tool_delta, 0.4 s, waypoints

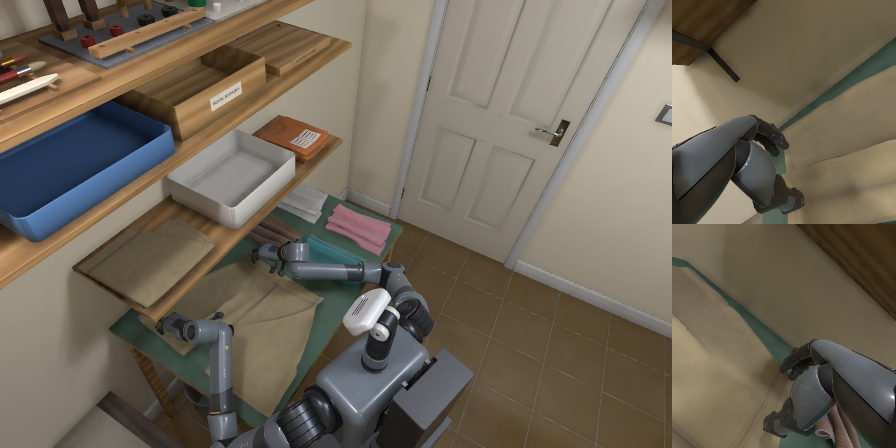R -197 1302 1051, -23 96 14, -84 -27 48, 60, tips 17 8 124, 27 84 125, 6 85 125, -16 85 121. L -447 1302 749, -23 96 13, 84 26 -47, 60, tips 17 -8 124, 27 -85 125, 6 -85 124, -16 -85 121. Base. Camera 1365, 5 71 70, 100 -7 0

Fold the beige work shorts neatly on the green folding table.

R490577534520501500501t500500500i500500500m500501500r500500500 L515374546481500501501t500500500i500500499m500500500r500500500 B500500501
